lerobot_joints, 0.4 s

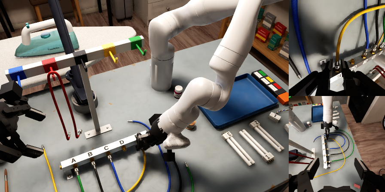R joints -7 -9 3 123 -45 68 101, 338 -177 344, 20 63 -75, 95 -31 -1, 85. L joints -14 50 -47 120 7 30 -18, 322 89 56, -31 -42 -85, -10 -88 47, 21. Camera 713 -136 779, -59 34 -73, 51 86 -1
{"right_j1.pos": -7.5, "right_j2.pos": -9.3, "right_j3.pos": 3.2, "right_j4.pos": 123.0, "right_j5.pos": -44.6, "right_j6.pos": 68.0, "right_j7.pos": 100.8, "right_grip.pos": 100, "left_j1.pos": -14.4, "left_j2.pos": 50.2, "left_j3.pos": -46.5, "left_j4.pos": 119.6, "left_j5.pos": 6.8, "left_j6.pos": 29.6, "left_j7.pos": -18.3, "left_grip.pos": 25}

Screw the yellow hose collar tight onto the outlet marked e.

{"right_j1.pos": -7.5, "right_j2.pos": -9.3, "right_j3.pos": 3.3, "right_j4.pos": 123.0, "right_j5.pos": -44.7, "right_j6.pos": 68.0, "right_j7.pos": 100.9, "right_grip.pos": 100, "left_j1.pos": 7.4, "left_j2.pos": 41.6, "left_j3.pos": -33.4, "left_j4.pos": 113.7, "left_j5.pos": 9.0, "left_j6.pos": 39.1, "left_j7.pos": -34.9, "left_grip.pos": 25}
